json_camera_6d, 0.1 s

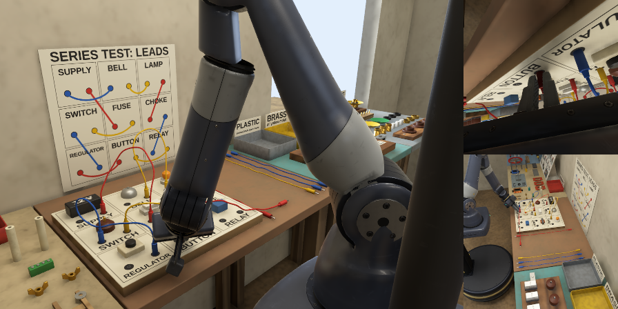R -109 174 751, -17 43 89, -97 8 -22, 10. Base. Camera 467, 0 -94 -34
{"arm": {"position": [-0.109, 0.174, 0.751], "rotation": [0.171, 0.899, -0.403, -0.971, 0.085, -0.224], "gripper": 0.010}, "base": [0.000, 0.000, 0.000]}

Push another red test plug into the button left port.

{"arm": {"position": [-0.109, 0.173, 0.751], "rotation": [0.170, 0.902, -0.398, -0.971, 0.085, -0.223], "gripper": 0.000}, "base": [0.000, 0.000, 0.000]}
